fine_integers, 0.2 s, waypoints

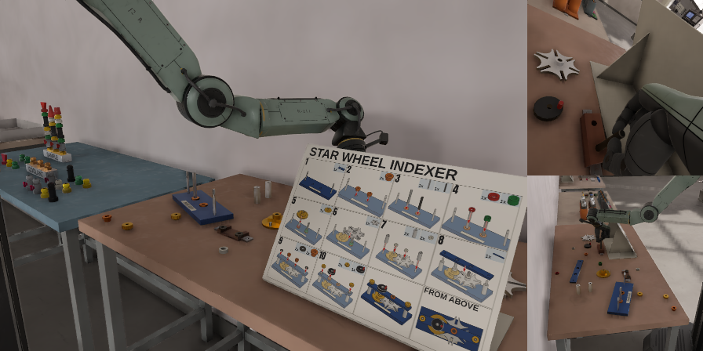R 635 -183 82, 0 0 -100, -34 -94 0, 0, tips 22 41 128, 25 67 131, 8 54 76, -13 51 68. Base. Camera 7 -821 442, 47 84 -27, 87 -49 -1
63488,-18253,8191,30922,-5474,39,38,2238,4086,12816,2458,6692,13069,813,5376,7597,-1345,5066,6769,0,0,0

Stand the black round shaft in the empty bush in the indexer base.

63269,-17871,9580,30946,-5339,38,0,2309,4709,12563,2565,6013,12733,814,5393,7573,-1342,5076,6742,1,0,3
